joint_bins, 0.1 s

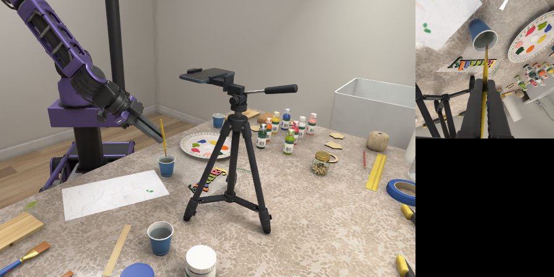R joints 18 40 49 113 30 32 -66, 409 329 152, -13 70 -70, -85 29 45, 7. Torso joints 54. Camera 1175 355 506, -90 14 -42, 13 99 5

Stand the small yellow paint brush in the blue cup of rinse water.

127 135 127 129 127 122 124 12 128
